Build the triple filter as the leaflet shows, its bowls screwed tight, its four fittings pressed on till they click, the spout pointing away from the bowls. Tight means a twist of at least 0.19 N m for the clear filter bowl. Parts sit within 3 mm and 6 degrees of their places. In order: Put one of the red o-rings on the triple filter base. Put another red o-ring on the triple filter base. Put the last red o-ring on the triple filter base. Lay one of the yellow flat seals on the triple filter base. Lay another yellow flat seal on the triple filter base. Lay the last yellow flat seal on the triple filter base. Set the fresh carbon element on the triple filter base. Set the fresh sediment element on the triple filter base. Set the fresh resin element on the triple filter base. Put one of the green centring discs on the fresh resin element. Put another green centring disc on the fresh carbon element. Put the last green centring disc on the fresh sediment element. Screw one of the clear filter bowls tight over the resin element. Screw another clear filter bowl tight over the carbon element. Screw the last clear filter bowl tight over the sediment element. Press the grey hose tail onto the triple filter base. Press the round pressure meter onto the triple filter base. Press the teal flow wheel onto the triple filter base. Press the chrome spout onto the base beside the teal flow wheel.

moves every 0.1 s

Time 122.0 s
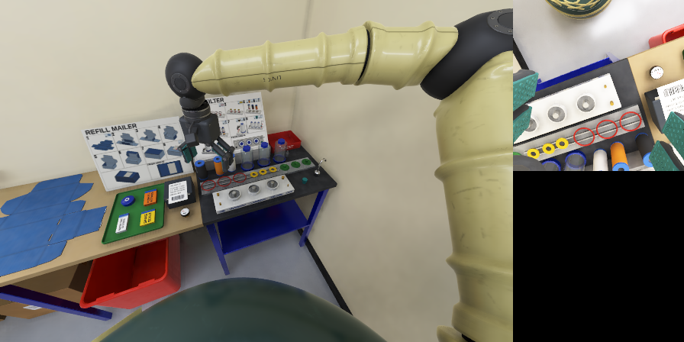C543 R463581347500600500405500531112e581512326 E518543

hold
B500500502
B500500506
B500500511
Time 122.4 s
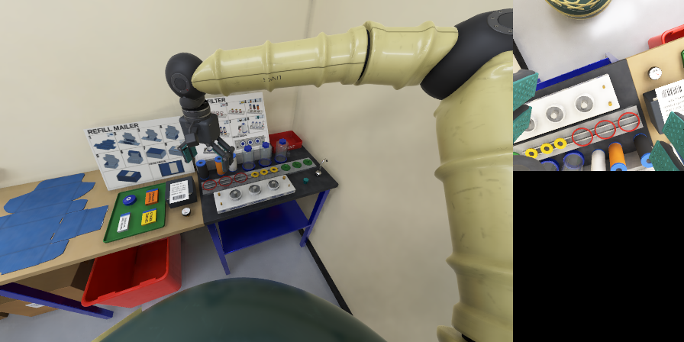C543 R463581347500600500405500531112e581512325 E518543

B500500517
B500500523
R499500500 B500500529
B500500534
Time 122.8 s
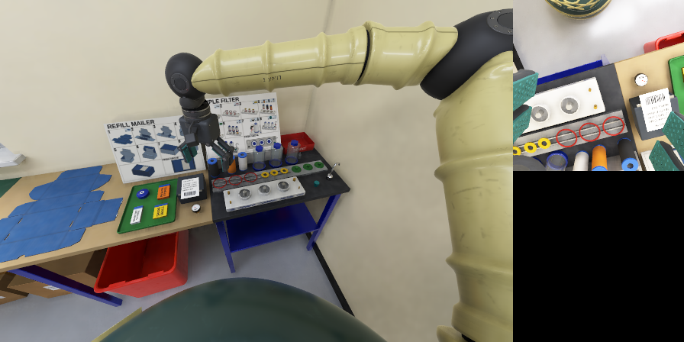C543 R463581347500600500405500531112e582512325 E518543

B500500539
B500500544
R499500499 B500500549
B500500554
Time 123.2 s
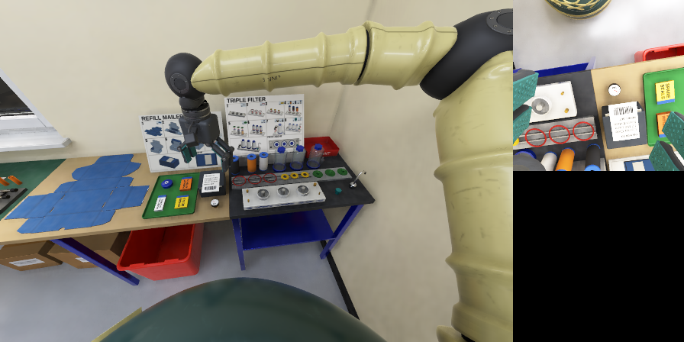C543 R462581346500600500405500531112e583512324 E518543

B500500558
B500500562
B500500567
R499500500 B500500570
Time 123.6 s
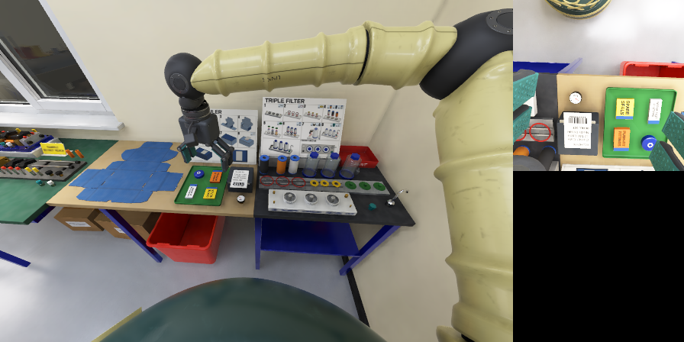C543 R462581346500600500405500531112e583512323 E518543

B500500572
B500500575
B500500578
B500500579
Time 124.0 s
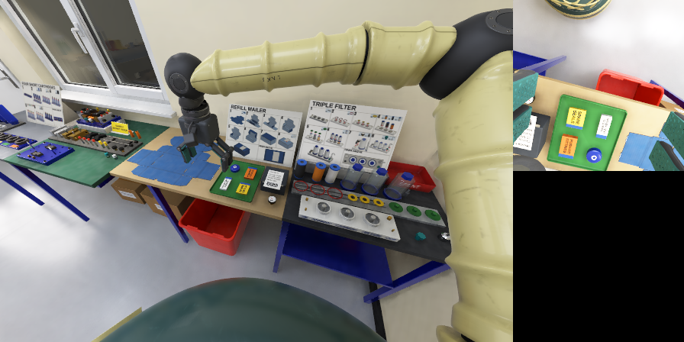C543 R462581346500600500405500531112e584512323 E518543

B500500581
B500500583
B500500583
B500500583
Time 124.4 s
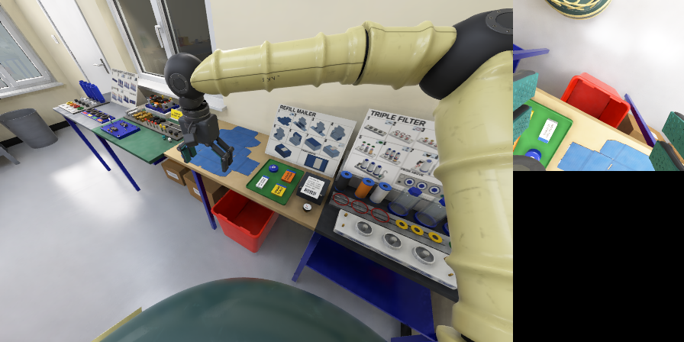C543 R462581346500600500405500531112e584512323 E518543

B500500584
B500500585
B500500583
B500500581
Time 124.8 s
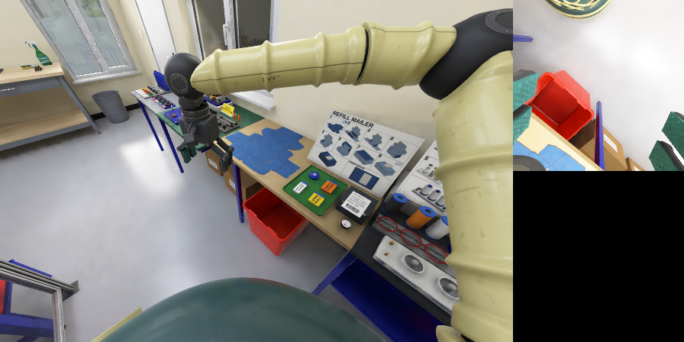C543 R462581346500600500405500531112e584512323 E518543

B500500580
B500500579
B500500577
B500500574
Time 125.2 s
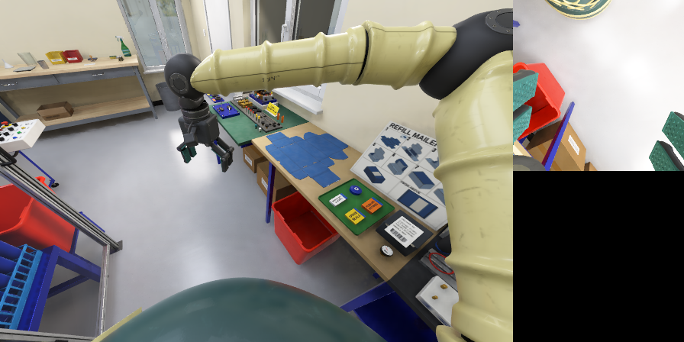C543 R462581346500600500405500531112e583512323 E518543

B500500571
B500500568
B500500564
B500500559
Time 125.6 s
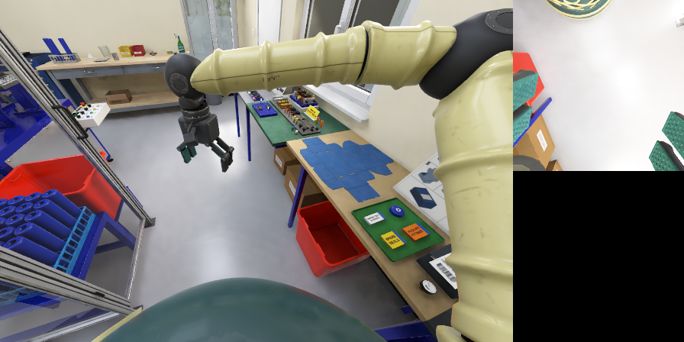C543 R462581346500600500405500531112e583512324 E518543

B500500555
B500500552
B500500547
B500500541
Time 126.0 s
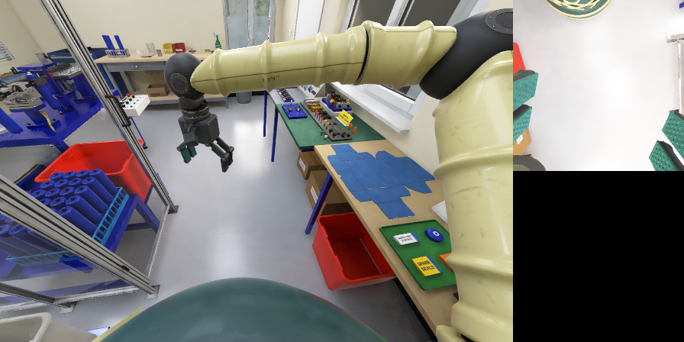C543 R462581346500600500405500531112e582512324 E518543

R501500500 B500500536
B500500531
B500500526
B500500520
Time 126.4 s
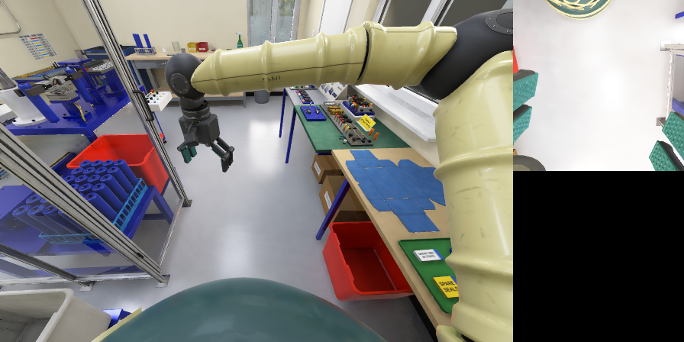C543 R462581346500600500405500531112e581512325 E518543

B500500514
R502499500 B500500509
B501500503
B508500498
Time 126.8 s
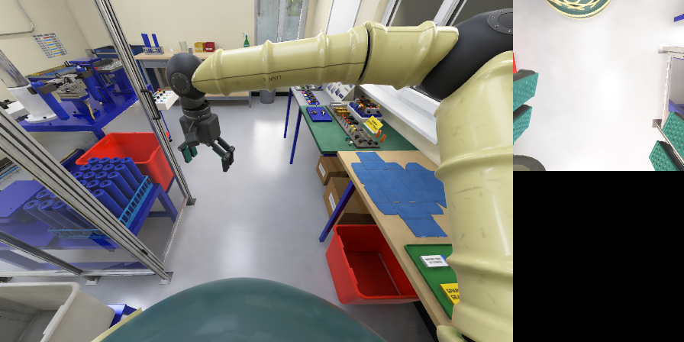C543 R463581347500600500405500531112e581512326 E518543

B520500493
B531500489
R501502503 B542499486
B551499483
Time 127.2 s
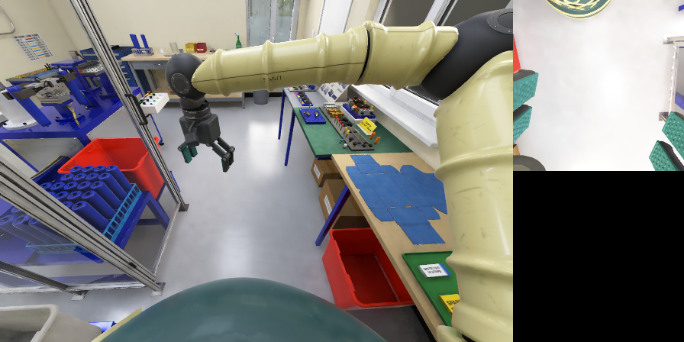C543 R463581347500600500405500531112e579512324 E518543

B556499483
B559499482
B558499483
B555499484
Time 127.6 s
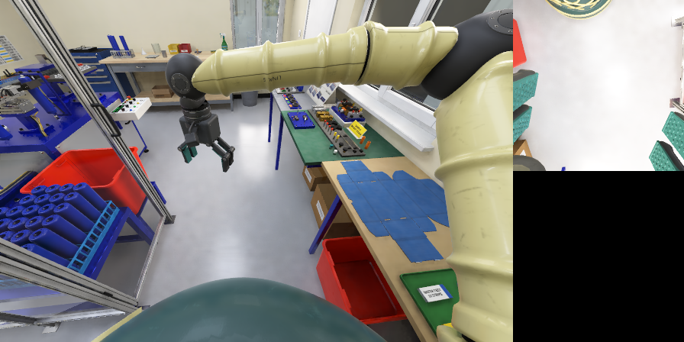C543 R463581346500600500405500531112e579512323 E518543

B548499485
B539500488
B527500493
B514500495
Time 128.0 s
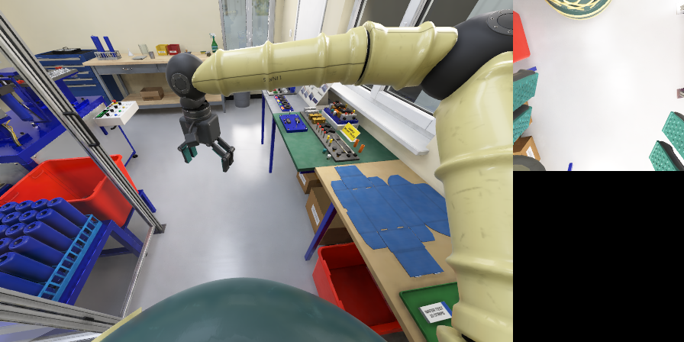C543 R463581346500600500405500531112e580512325 E518543

B505500496
B501500493
B499500486
B499500479
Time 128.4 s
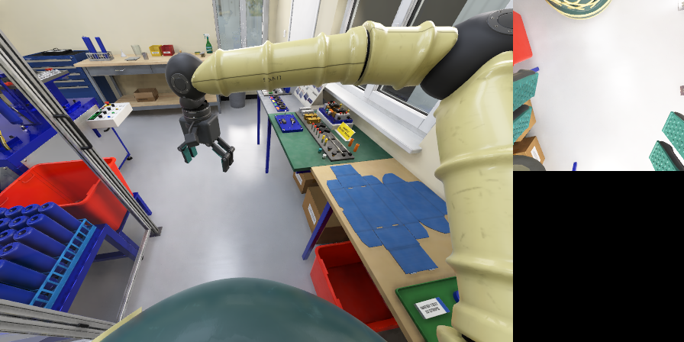C543 R463581346500600500405500531112e580512326 E518543

B499500472
R501499500 B499500465
B500500459
B500500453
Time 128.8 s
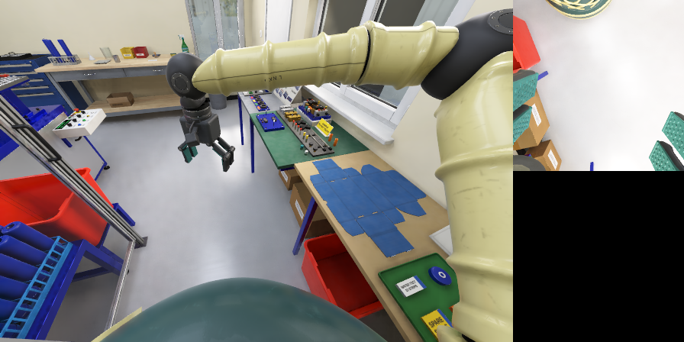C543 R463581347500600500405500531112e579512327 E518543

B500500448
B500500442
B500500437
R501500500 B500500433
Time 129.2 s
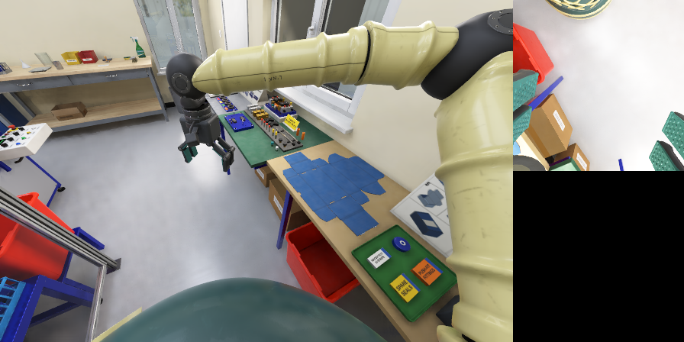C543 R463581347500600500405500531112e581512326 E518543

B500500429
B500500425
B500500423
B500500421
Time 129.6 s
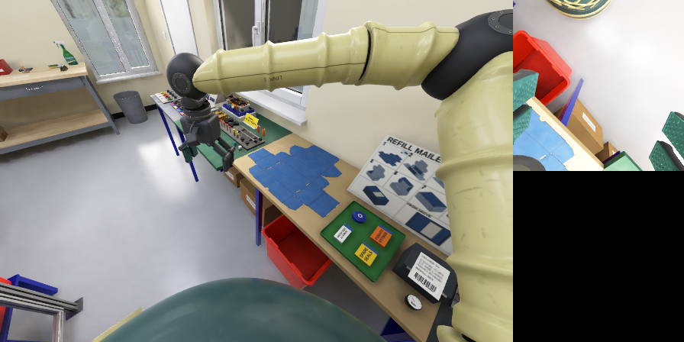C543 R463581347500600500405500531112e578512328 E518543

B500500419
B500500417
B500500417
B500500419
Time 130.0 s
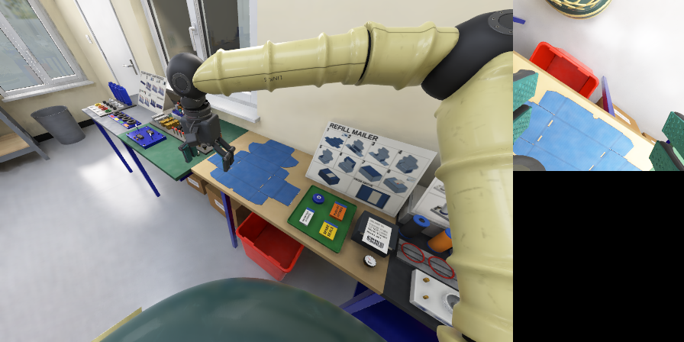C543 R463581347500600500405500531112e578512328 E518543

B500500419
B500500419
B500500421
B500500424
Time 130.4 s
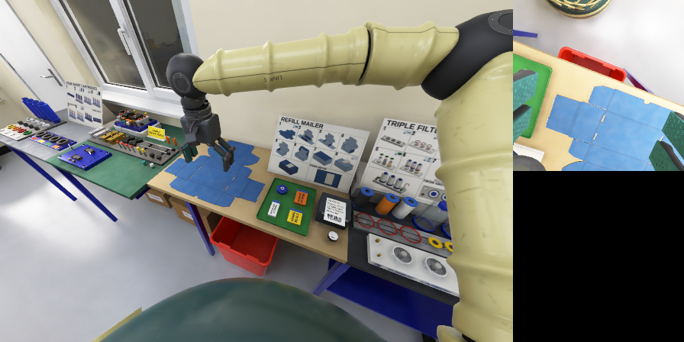C543 R463581347500600500405500531112e578512328 E518543

B500500427
B500500431
B500500435
B500500440
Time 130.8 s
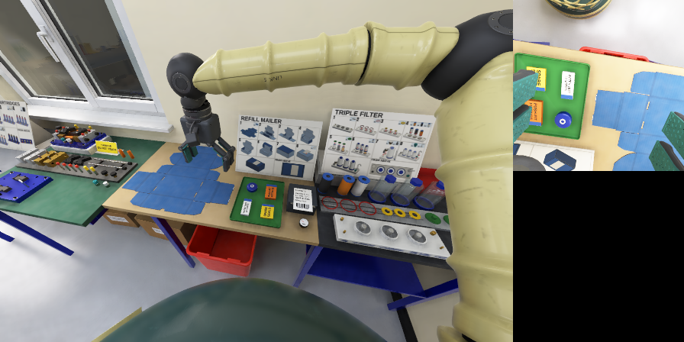C543 R463581347500600500405500531112e578512328 E518543

B500500444
B500500451
B500500456
R499500499 B500500462
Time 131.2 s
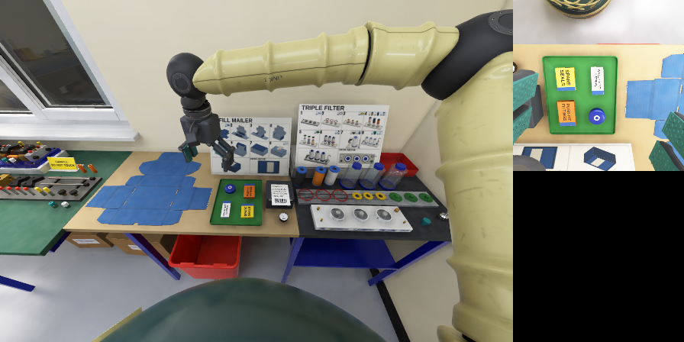C543 R463581347500600500405500531112e580512327 E518543

B500500469
B500500476
B500500483
R498500500 B500500489
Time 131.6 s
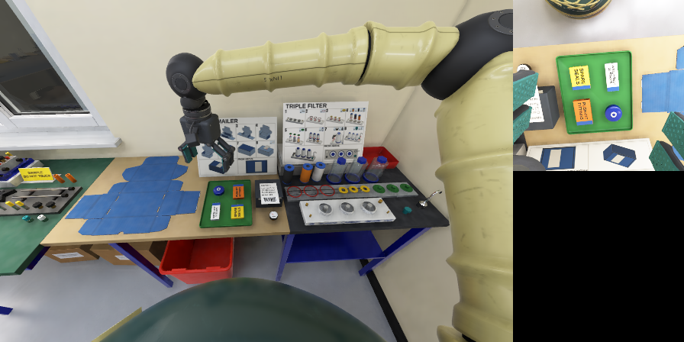C543 R463581347500600500405500531112e581512326 E518543

hold
hold
hold
E490499
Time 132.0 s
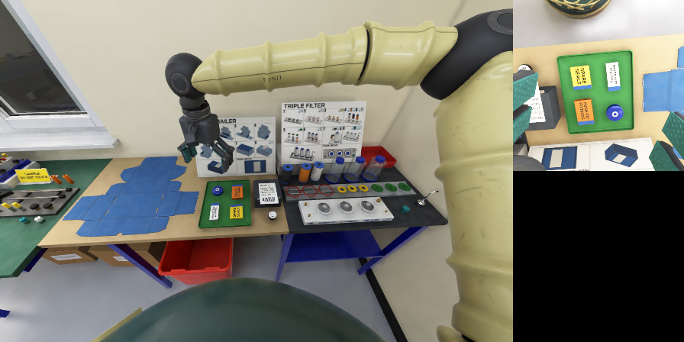C543 R462581346500600500405500531112e581512326 E518543

E464496
E431492
E404488
E393487
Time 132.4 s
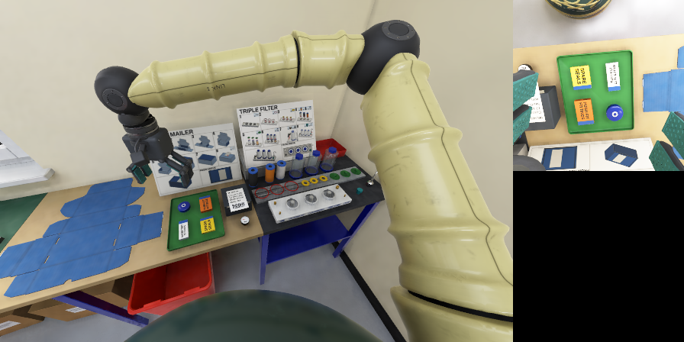C541 R429582330500600500400500502112e548512346 E501541

E403488
E431491
R500500500
hold
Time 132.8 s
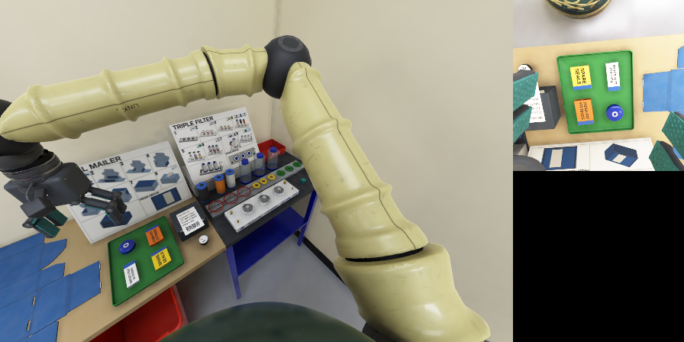C539 R402582306500600500404500473112e512513355 E484539

hold
hold
hold
hold
R502501502500502500500
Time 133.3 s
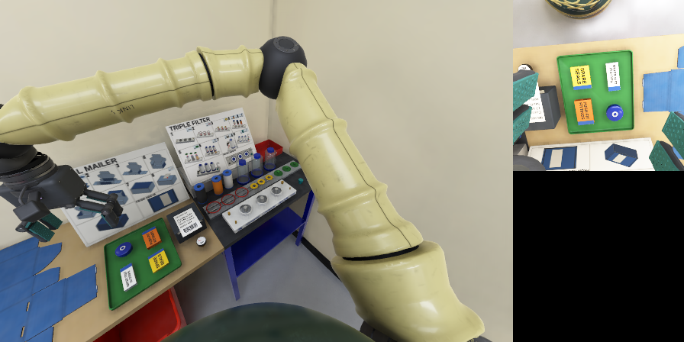C539 R402583305500600500404500472112e511513355 E484539

R508507512500512500500
R515514523500521500500
R520520532500522500500
R523523537500519500464
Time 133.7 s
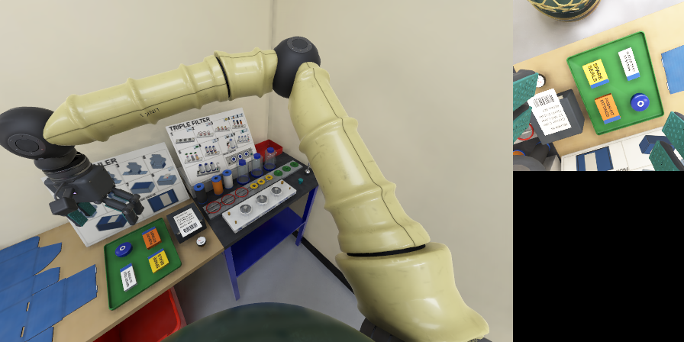C539 R409590316500600500400500500112e518513357 E484539

R524524538500516500500
R525524538500514500500
R525524538500513500500
R524524538500512500500
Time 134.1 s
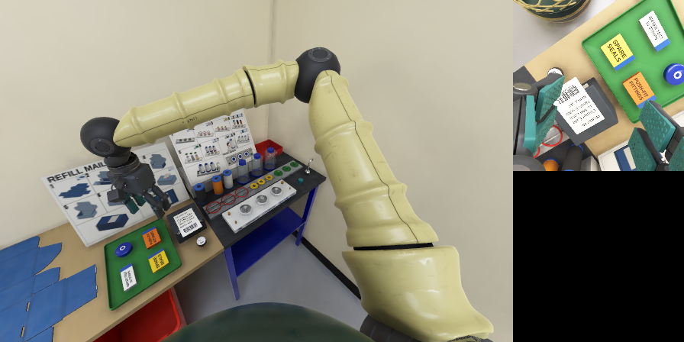C539 R420601333500600500402500522076e532518363 E484539

R524524538500512500500
R524524538500512500500
R524524538501512500500
R524524538501512499500
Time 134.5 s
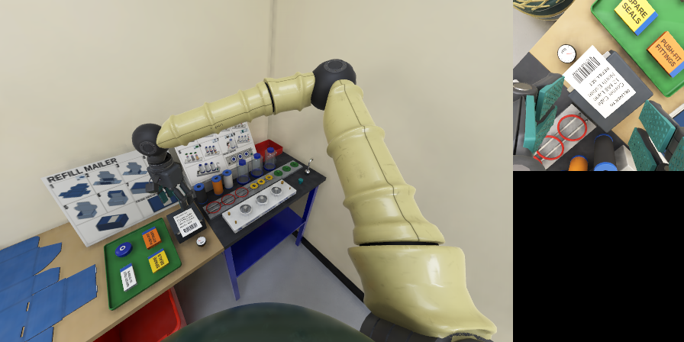C539 R430612350500600500408500540076e545524367 E484539

R524524538501513499500
R524524538500514500500
R525523538500515500500
R524523537501515500500
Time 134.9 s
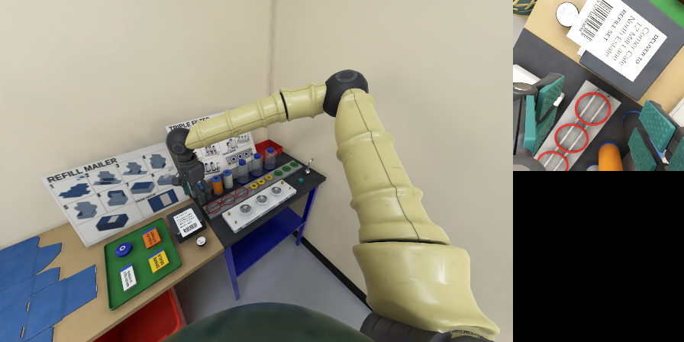C539 R441622367500600499419500559076e556530369 E484539

R520521532501516500500
R516517526501517500500
R511510517501515500500
R506505508500512500500
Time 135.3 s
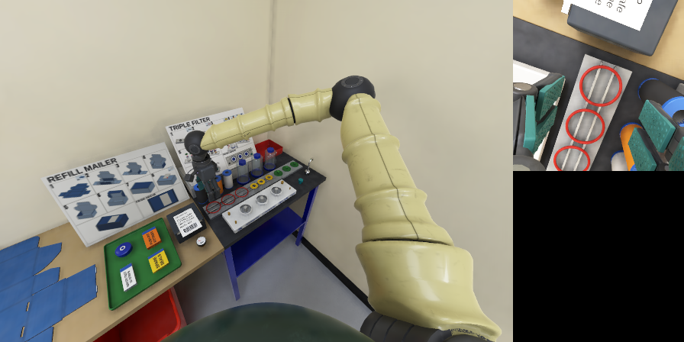C539 R448629377500600500435500576076e562533370 E484539

R502501503500507500500
hold
hold
hold
R499517501
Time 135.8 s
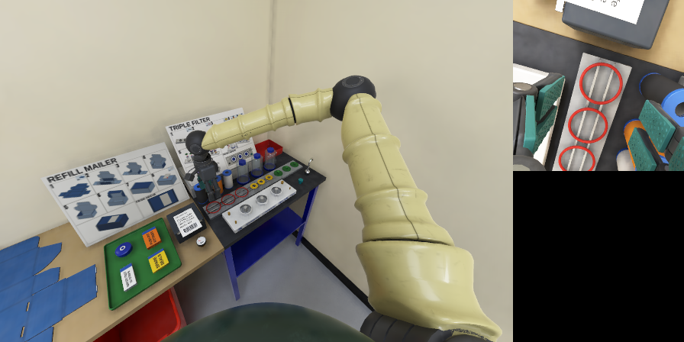C539 R448629378500600500439500579076e562533370 E484539

R498534501500500499500
R498546502
R498547502
R499541500
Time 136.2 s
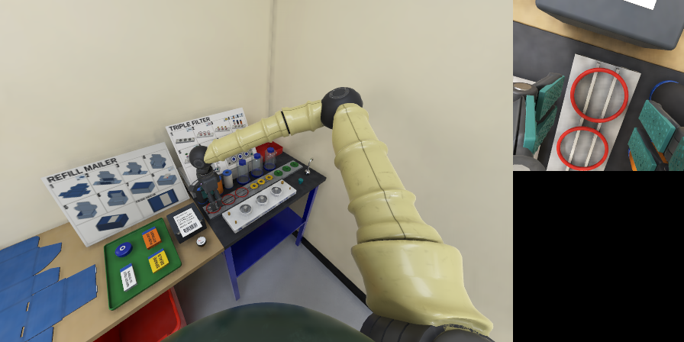C539 R447647379501600500439501579076e558542373 E484539

R499529499
R500515499
hold
R500500500
